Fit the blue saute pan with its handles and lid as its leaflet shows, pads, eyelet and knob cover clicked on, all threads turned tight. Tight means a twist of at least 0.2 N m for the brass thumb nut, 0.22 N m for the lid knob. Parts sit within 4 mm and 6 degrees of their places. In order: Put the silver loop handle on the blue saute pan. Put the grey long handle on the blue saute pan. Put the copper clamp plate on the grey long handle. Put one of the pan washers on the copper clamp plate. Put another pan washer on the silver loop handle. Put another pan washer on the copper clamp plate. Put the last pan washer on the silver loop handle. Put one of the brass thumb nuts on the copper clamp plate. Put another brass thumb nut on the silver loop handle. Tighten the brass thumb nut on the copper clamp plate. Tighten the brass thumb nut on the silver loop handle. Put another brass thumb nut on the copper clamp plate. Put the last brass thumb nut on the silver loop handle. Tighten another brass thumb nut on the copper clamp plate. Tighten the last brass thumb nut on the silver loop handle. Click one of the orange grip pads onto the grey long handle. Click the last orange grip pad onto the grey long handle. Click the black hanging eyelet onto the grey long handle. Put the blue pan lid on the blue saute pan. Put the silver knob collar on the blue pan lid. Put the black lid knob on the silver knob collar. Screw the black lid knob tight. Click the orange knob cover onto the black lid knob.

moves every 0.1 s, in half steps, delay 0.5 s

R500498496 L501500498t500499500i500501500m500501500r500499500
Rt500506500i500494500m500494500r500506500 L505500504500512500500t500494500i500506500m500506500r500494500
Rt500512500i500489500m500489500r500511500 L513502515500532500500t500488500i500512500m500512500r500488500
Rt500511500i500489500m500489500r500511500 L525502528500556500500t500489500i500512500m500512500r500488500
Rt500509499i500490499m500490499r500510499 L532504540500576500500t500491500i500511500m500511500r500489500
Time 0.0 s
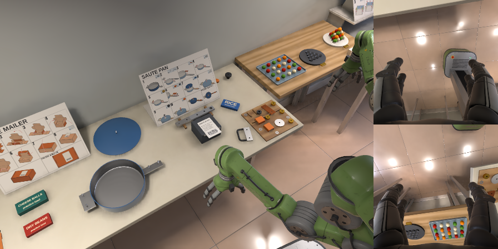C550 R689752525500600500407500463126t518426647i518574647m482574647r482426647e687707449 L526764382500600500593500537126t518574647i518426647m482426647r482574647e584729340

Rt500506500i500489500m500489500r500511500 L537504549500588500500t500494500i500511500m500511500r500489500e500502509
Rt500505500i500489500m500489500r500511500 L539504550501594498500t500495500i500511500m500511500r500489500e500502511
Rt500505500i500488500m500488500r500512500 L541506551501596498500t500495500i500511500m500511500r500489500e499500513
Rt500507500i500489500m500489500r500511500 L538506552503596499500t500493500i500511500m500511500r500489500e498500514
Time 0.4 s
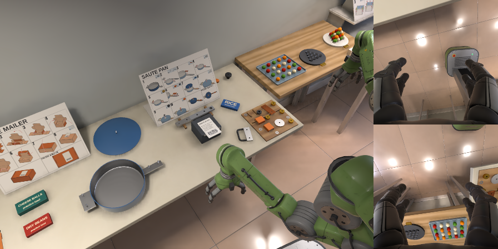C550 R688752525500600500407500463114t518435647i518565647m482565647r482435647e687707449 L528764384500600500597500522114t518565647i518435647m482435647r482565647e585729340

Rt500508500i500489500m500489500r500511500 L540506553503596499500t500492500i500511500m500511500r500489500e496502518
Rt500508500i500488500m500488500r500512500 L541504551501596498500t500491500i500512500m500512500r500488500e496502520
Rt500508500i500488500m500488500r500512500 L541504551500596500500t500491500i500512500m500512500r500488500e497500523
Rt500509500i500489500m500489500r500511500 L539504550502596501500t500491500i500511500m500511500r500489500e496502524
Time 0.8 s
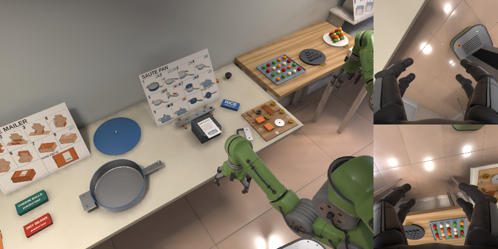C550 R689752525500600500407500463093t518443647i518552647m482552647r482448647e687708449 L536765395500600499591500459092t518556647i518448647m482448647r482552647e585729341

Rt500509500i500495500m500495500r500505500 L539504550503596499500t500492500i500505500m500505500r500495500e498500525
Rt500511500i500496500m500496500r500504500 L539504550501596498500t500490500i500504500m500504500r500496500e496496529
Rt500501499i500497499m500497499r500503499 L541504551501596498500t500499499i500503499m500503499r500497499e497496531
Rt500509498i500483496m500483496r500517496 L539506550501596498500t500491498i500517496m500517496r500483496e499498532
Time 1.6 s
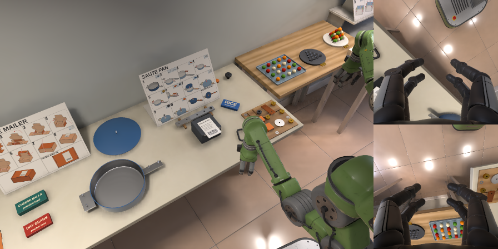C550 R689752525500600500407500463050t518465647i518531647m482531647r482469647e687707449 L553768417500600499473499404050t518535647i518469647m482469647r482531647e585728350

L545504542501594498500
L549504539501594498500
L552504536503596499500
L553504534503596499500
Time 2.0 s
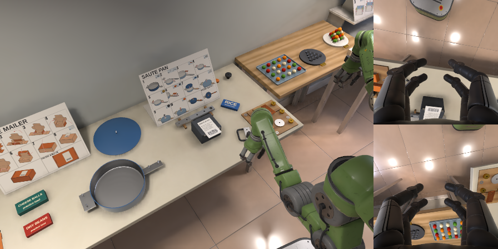C550 R689752525500600500407500463043t518468647i518527646m482527646r482473646e687707449 L562769429499600499417499444043t518531647i518473646m482473646r482527646e585726357

L554504530502596501500
L557504529502596501500
L559506526501596498500
L559504524501596498500
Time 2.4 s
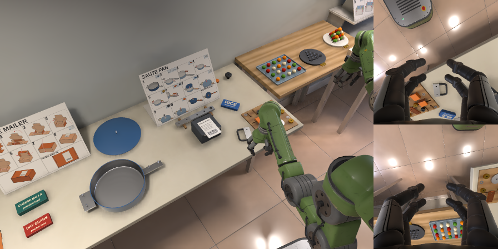C550 R689752525500600500407500463043t518470646i518529647m482529647r482471647e687707449 L572771438500600499401500510041t518529646i518472646m482472646r482528646e586723363

L559504524503596499500
L561504525503596499500
L559504524500596500500
L559504524500596500500
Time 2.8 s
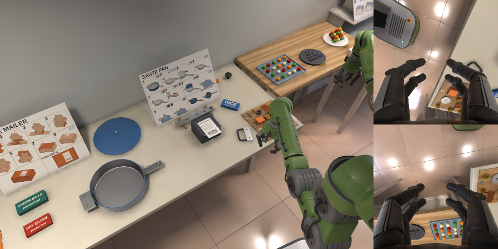C550 R689752525500600500407500463043t518470646i518529647m482529647r482471647e687707449 L584772445499600499431500573041t518529646i518471646m482472646r482528646e590721368

L559504524501596498500
L559504524501596498500e524494530
Re499498502 L559504524503594499500e524502530
Re499494502 L556504522503590499500e524504530
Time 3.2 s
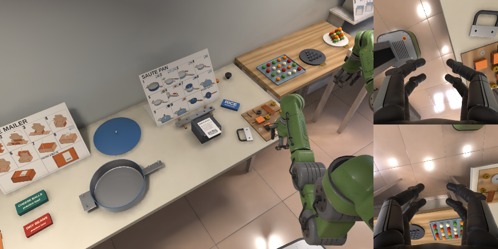C550 R689752525500600500407500463043t518470646i518529647m482529647r482471647e687708449 L597773451500600500495500600041t518529646i518471646m482472646r482528646e594718373

L548502519501576498500e521496527
Re499494502 L536500513501558498500e516502522
L519500506503536499500e510508513
L506500501e502506505
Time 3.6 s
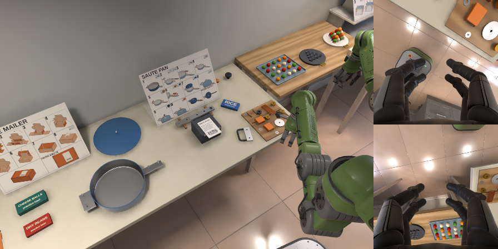C550 R689752525500600500407500463043t518470646i518529647m482529647r482471647e687708449 L610774456499600499561501580041t518529646i518471646m482472646r482528646e599715379

Le500502504
L499498497501500498500
hold
L499498497
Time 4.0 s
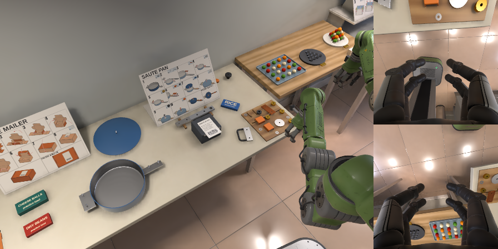C550 R689752525500600500407500463043t518470646i518529647m482529647r482471647e687708449 L619775461499600499592501540041t518529646i518471646m482472646r482528646e603715385

hold
hold
R500494491 L498496495
R498494490
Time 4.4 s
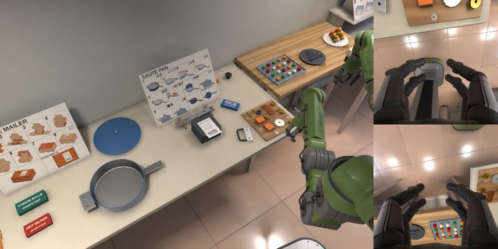C550 R689752525500600500407500463043t518470646i518529647m482529647r482471647e687708449 L620775461500600500593500537041t518529646i518471646m482472646r482528646e604716385

L498498495
hold
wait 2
B503502501
B511508505
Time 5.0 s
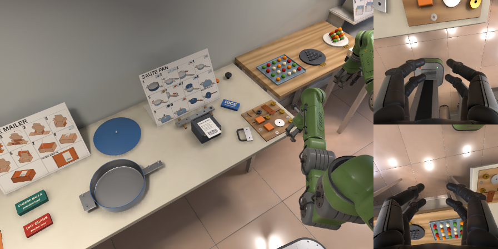C550 R689752524500600500407500463043t518470646i518529647m482529647r482471647e687708449 L620775461500600500593500537041t518529646i518471646m482472646r482528646e604716385

B521515509
B531522513
B538528517
B544533520
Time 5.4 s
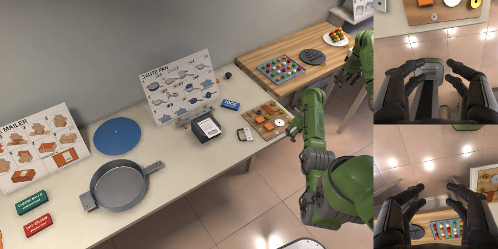C550 R688752524500600500407500463043t518470646i518529647m482529647r482471647e687708449 L620775461500600500593500537041t518529646i518471646m482472646r482528646e604716384

B546534520
B546534520
B543532519
B539528517
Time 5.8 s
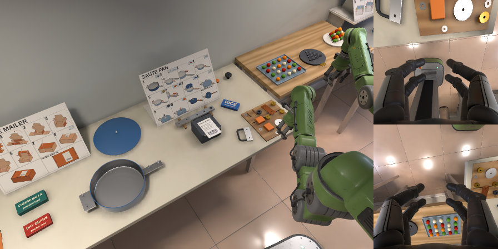C550 R673752531499600500408499460043t518470646i518529647m482529647r482470647e676708455 L607775466500600500592500540041t518529646i518471646m482472646r482528646e594716389

B532523514
B523517511
B514510506
hold
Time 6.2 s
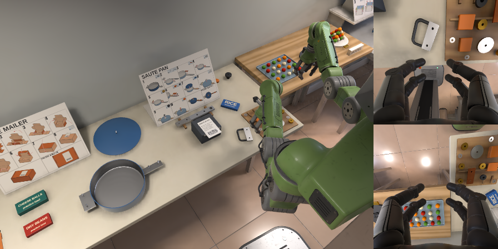C550 R640752546500600500411500455043t518470646i518529647m482529647r482470647e649708469 L577776476500600500589500545041t518529646i518471646m482472646r482528646e571716398

hold
hold
hold
hold
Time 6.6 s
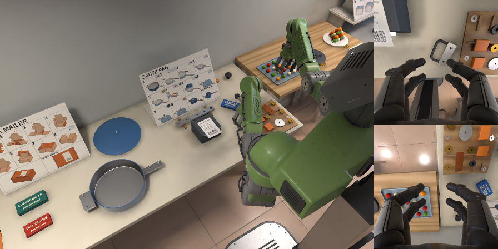C550 R619752554500600500413500452043t518470646i518529647m482529647r482470647e628708478 L559776481501600500587500549041t518529646i518471646m482472646r482528646e554716403

hold
hold
L500498496
hold
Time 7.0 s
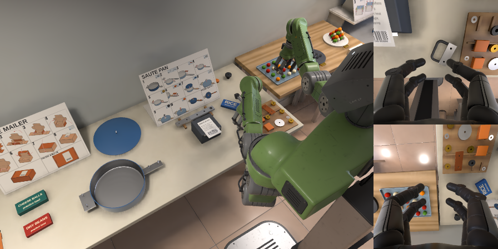C550 R620752553500600500412500452043t518470646i518530647m482530647r482470647e627708478 L560775481500600500587500549041t518529646i518471646m482472646r482528646e553716404

hold
L499514497
L495534498
L492552499
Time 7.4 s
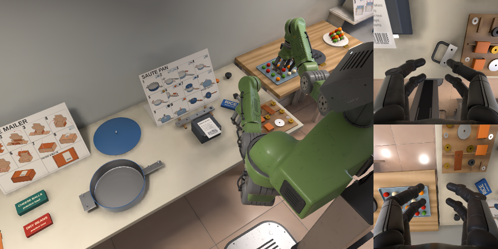C550 R618752554500600500413500451043t518470646i518530647m482530647r482470647e626708479 L558775482500600500587500549041t518529646i518471646m482472646r482528646e552716404

L492558499
L495552496
L497536497
L499518497
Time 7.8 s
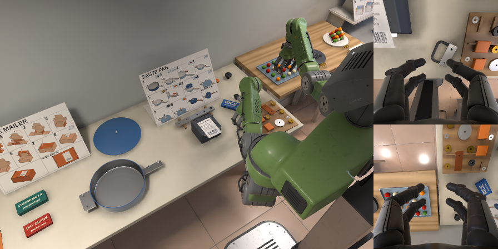C550 R619752553500600500412500452043t518470646i518530647m482530647r482470647e627708479 L559777481500600500587500549041t518529646i518471646m482472646r482528646e552717404

hold
hold
hold
L518508504500518500500
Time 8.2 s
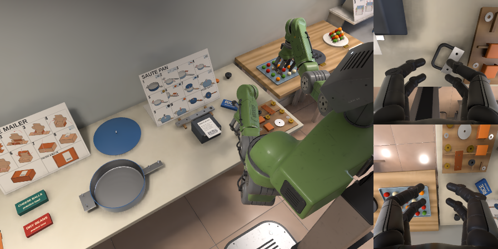C550 R619752554500600500413500451043t518470646i518530647m482530647r482470647e626708479 L558788482500600500587500549041t518529646i518471646m482471646r482528646e552722404

L538518512500538500500
L549524517500550500500
L547526518502552501500
Re500496500 L534532513503536499500e515512520
L515536505503518499500e508518512
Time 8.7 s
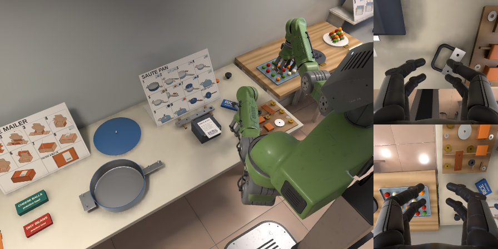C550 R619752554500600500413500452043t518470646i518530647m482530647r482470647e627708479 L558790482500600500587500549041t518529646i518471646m482471646r482528646e552723404

L503532497e503514508
Re499494502 L500524496e499510506
hold
L499502497
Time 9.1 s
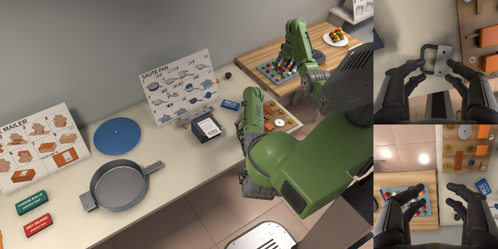C550 R619752554500600500413500452043t518470646i518530647m482530647r482470647e627708479 L567795485500600499598500519041t518529646i518471646m482471646r482528646e556721409

L500502496500500500500
Lm500499501r500501501
Lt500497500i500502501m500502501r500498501
Lt500495500i500504500m500504500r500496500
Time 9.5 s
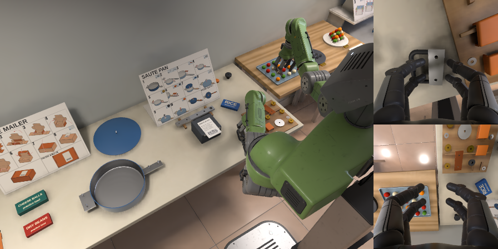C550 R619752554500600500413500451043t518470646i518530647m482530647r482470647e626708479 L569802486500600500599500511041t518529646i518471646m482471646r482528646e557725411

Li500504500m500505500r500495500
Lt500495500i500505500m500505500r500495500
Lt500495500i500505500m500505500r500495500
Lt500495500m500505500r500496500
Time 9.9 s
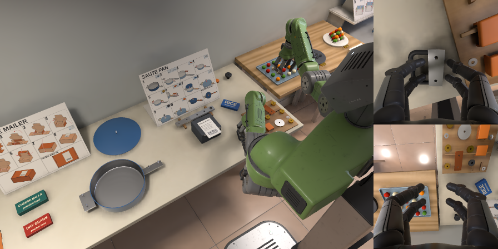C550 R619752553500600500413500452043t518470646i518530647m482530647r482470647e627708479 L569802486500600500599500511042t518529646i518471646m482471646r482528646e557725411

Lt500501500i500501500m500505500r500495500
Lt500499500m500501500r500499500
Lt500488496i500516495m500515495r500485495
Lt500477491i500530487m500530487r500471487
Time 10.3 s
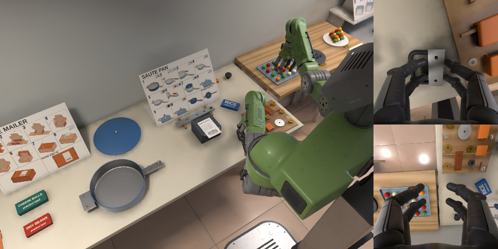C550 R619752553500600500413500452043t518470646i518530647m482530647r482470647e626708479 L569802486500600500599500511033t518524647i518475646m482474646r482525646e557725411

L499502497t500471486i500540479m500539479r500461479
L499494497
L497484497m500538480r500463480
L499472497t500473487
L500466496
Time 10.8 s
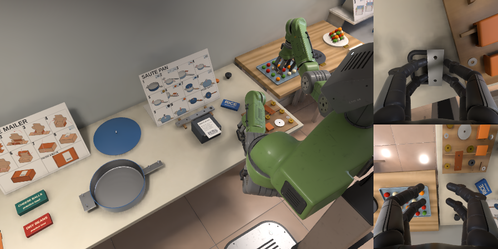C550 R619752553500600500413500452043t518470646i518530647m482530647r482470647e626708479 L569802486500600500599500511029t518521647i518477646m482477646r482522646e557725411

L500464496
L499466497
L499478497
hold
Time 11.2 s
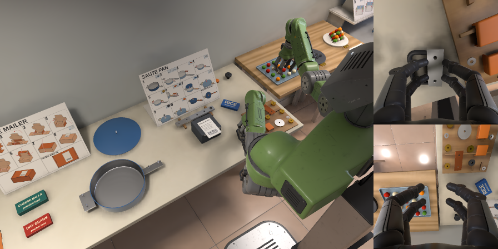C550 R619752554500600500413500452043t518470646i518530647m482530647r482470647e626708479 L569801486500600500599500511026t518519646i518478646m482478646r482520646e557724411

hold
R490500474 L493468495500496500500
R478504451 L487438490500494500500
R471506437 L474432484500494500500
